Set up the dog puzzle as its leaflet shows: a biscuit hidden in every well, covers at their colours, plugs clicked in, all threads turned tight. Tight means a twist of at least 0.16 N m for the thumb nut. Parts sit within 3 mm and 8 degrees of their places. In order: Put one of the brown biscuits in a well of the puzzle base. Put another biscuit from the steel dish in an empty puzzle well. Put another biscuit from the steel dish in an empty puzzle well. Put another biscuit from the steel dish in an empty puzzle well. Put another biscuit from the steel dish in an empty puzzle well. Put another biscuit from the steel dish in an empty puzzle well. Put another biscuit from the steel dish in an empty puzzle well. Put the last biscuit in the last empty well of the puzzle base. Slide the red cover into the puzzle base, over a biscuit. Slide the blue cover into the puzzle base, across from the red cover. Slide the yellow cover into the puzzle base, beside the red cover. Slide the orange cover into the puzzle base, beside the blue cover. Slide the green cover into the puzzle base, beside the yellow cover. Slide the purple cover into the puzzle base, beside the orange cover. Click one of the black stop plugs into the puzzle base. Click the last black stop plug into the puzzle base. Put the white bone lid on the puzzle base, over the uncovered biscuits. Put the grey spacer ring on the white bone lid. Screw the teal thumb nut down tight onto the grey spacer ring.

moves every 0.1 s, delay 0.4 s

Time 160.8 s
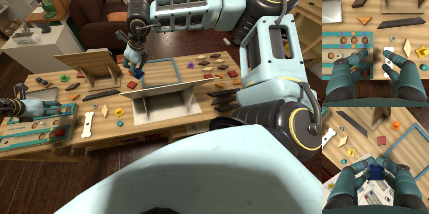C562 R469587346471594519556500583003t519490630i519509629m481518631r481482631e561529326 L377609302493591542599500517032t519524631i519477631m481476631r481524631e378542204

Rt500497501i500505502m500494498r500506498 B502510498
B502510498
Rt500498501i500502501m500492498r500507498 B502510498
Rt500503499i500496498m500487496r500512496 B502509498
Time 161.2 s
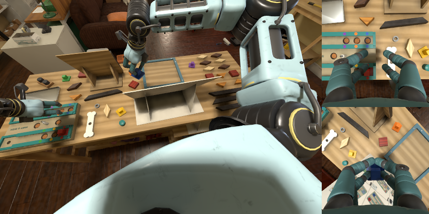C562 R469587346471594519556500583000t519492629i519506628m481518631r481483631e561529326 L377609302493591542599500517032t519524631i519477631m481476631r481524631e378542203

Rt500505498i500493497m500485495r500515495 B502509498
B502508498
B501507498
Rt500497501i500504502m500494498r500506498 B501506499
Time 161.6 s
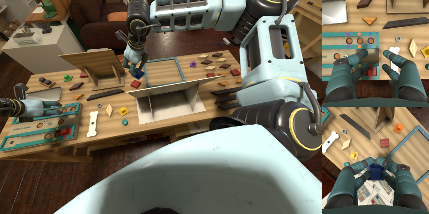C562 R469587346472594519556500583001t519490629i519508629m481518631r481482631e562529327 L377609302493590542599500517032t519524631i519477631m481476631r481524631e379542204

Ri500505502 B501504499
Rt500497501 B501502499
Rt500501500i500498499m500490497r500510497
Rt500505498i500493496m500485494r500515494 B500501500
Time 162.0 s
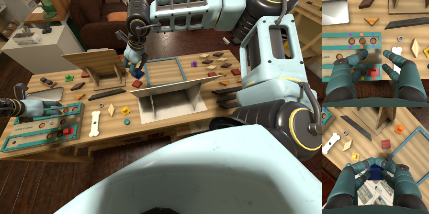C562 R469587346472594519556500583000t519492629i519506628m481518631r481483631e562529326 L377609302493591542599500517032t519524631i519477631m481476631r481524631e379542203

B500502500
Rt500503499i500495498 B501504500
Rt500500501i500499500m500489496r500511496 B501506499
Rt500496501i500505502m500494498r500506498 B501507498
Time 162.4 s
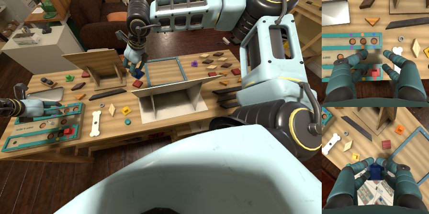C562 R469587346471594519556500583000t519492629i519507628m481518631r481483631e561529326 L377609302493591542599500517032t519524631i519477631m481476631r481524631e378542203

Rt500497501 B501507498
Rt500500499i500500501m500490497r500510497 B502508498
Rt500505498i500494498m500485495r500515495 B502509498
Ri500493497 B502510498
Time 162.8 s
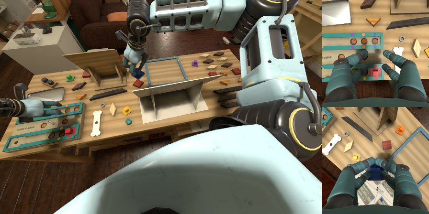C562 R469587346471594519556500583000t519491629i519507628m481518631r481482631e561529326 L377609302493591542599500517032t519524631i519477631m481476631r481524631e378542204

Rt500503499 B502510498
Rt500500501i500499499m500489496r500511496 B502510498
Rt500496502i500505502m500494498r500506498 B502510498
B502510498
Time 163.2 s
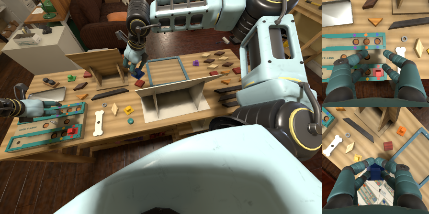C562 R469587346471594519556500583000t519493628i519506628m481518631r481483631e561529326 L377609302493591542599500517032t519524631i519477631m481476631r481524631e378542203

Rt500500499i500499500m500490497r500510497 B502509498
Rt500505498i500493497m500485495r500515495 B502507499
B501506499
Rt500503499 B501505499
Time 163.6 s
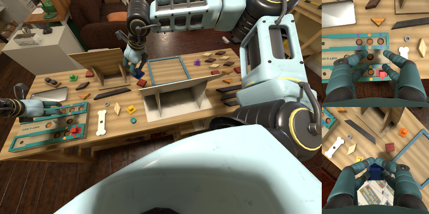C562 R469587346472594519556500583003t519490630i519509629m481518631r481482631e562529327 L377609302493591542599500517032t519524631i519477631m481476631r481524631e379542204

Rt500497501i500504501m500494498r500506498 B501503499
Rt500496501
Rt500497501r500506498 B500501500
Rt500501499i500498499m500489496r500511496 B500502500
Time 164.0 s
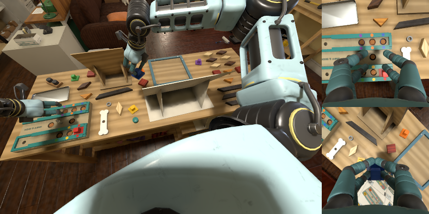C562 R469587346472594519556500583000t519493629i519506628m481518631r481483631e562529326 L377609302493591542599500517032t519524631i519477631m481476631r481524631e379542203

Rt500505498i500493498m500485495r500515495 B500503499
B501504499
Ri500496498 B501506499
Rt500500501i500501500m500490496r500510496 B502508498
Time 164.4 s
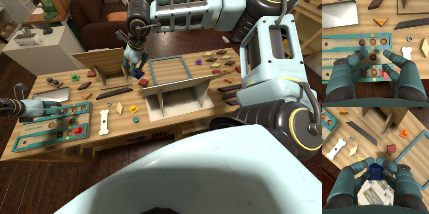C562 R469587346471594519556500583003t519490629i519509628m481518631r481482631e561529326 L377609302493591542599500517032t519524631i519477631m481476631r481524631e378542203

Rt500497502i500505502m500494498r500506498 B502509498
B502509498
Rt500501500i500499500m500489497r500510497 B502509498
Rt500504498i500493497m500485495r500515495 B502510498
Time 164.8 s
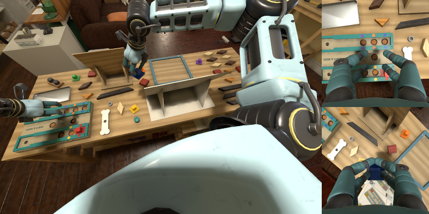C562 R469587346471594519556500583000t519492629i519506628m481518631r481483631e561529326 L377609302493591542599500517032t519524631i519477631m481476631r481524631e378542204

B502510498
B502510498
Rt500499500i500501500m500490497r500510496 B502509498
Rt500497501i500505502m500494498r500506498 B502509498
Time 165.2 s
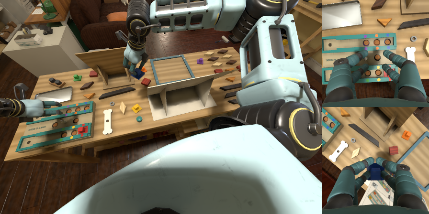C562 R469587346471594519556500583000t519492629i519507628m481518631r481482631e561529326 L377609302493591542599500517032t519524631i519477631m481476631r481524631e378542203

Rt500497501 B502508498
Rt500501500i500499500m500490497r500511497 B501507498
Rt500505498i500493497m500485495r500515495 B501505499
B501504500
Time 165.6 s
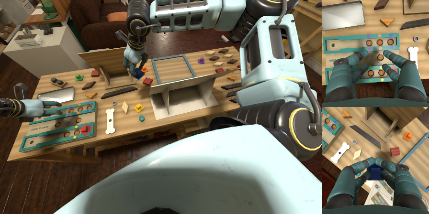C562 R469587346472594519556500583000t519491629i519507628m481518631r481482631e562529327 L377609302493591542599500517032t519524631i519477631m481476631r481524631e379542204

hold
Rt500499500i500501500m500490496r500510496 B500501499
Rt500496501i500505501m500494498r500506498 B500501499
B500503499
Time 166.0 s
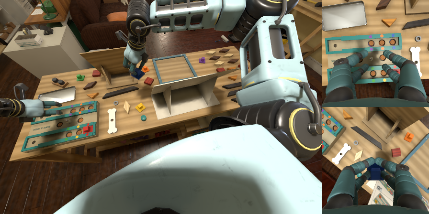C562 R469587346472594519556500583000t519493629i519506628m481518631r481483631e562529327 L377609302493590542599500517032t519524631i519477631m481476631r481524631e379542204

Rt500501500i500499500m500489497r500511497 B501504500
Rt500505498i500493497m500485494r500515494 B501505499
B501506499
Rm500486495 B502508498
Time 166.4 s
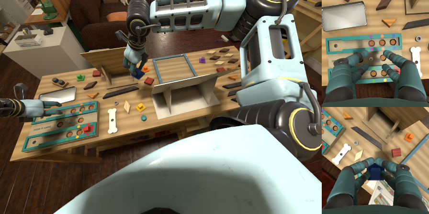C562 R469587346471594519556500583003t519490629i519509629m481518631r481482631e561529326 L377609302493591542599500517032t519524631i519477631m481476631r481524631e378542203

Rt500499501i500500501m500490497r500510497 B502509498
Rt500496501i500505502m500494498r500506498 B502509498
Rt500497501 B502510498
Rt500501500i500499500m500489497r500510497 B502510498
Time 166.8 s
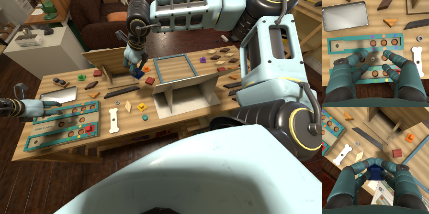C562 R469587346471594519556500583000t519493628i519506627m481518631r481483631e561529327 L377609302493591542599500517032t519524631i519477631m481476631r481524631e378542204

Rt500505498i500493497m500485494r500515494 B502510498
Rm500485495 B502510498
B502509498
Rt500499501i500500501m500490497r500510497 B502508498
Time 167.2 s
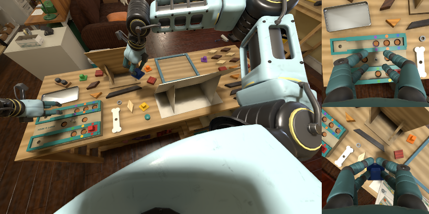C562 R469587346471594519556500583003t519490629i519509629m481518631r481482631e561529326 L377609302493591542599500517032t519524631i519477631m481476631r481524631e378542203

Rt500496502i500505502m500494498r500506498 B501507498
B501507499
Rt500501499i500499499m500490496r500511496 B501505499
Rt500505498i500493497m500485495r500515495 B501503499
